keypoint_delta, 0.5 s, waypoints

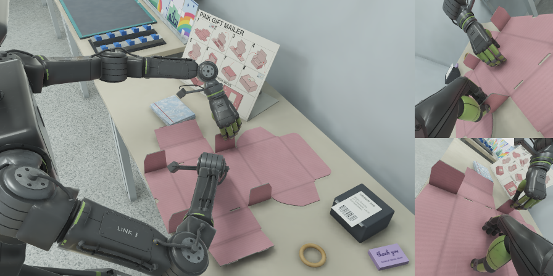R -6 916 812, 0 100 0, 4 0 100, 68, tips 16 4 124, 21 89 125, 4 86 124, -12 90 121, -28 91 108. L 58 865 992, 24 97 10, -31 -2 95, 0, tips 16 -40 124, 22 -53 126, 4 -52 124, -12 -50 122, -28 -50 109. Base. Camera 1733, 0 66 75, 100 1 0

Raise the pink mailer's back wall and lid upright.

R500516496500498500499502491t500502501i500499501m500503501r500500500l500500500 L488495494503498508505498500t503472486i498518491m500506497r501504498l500500500 B500500500
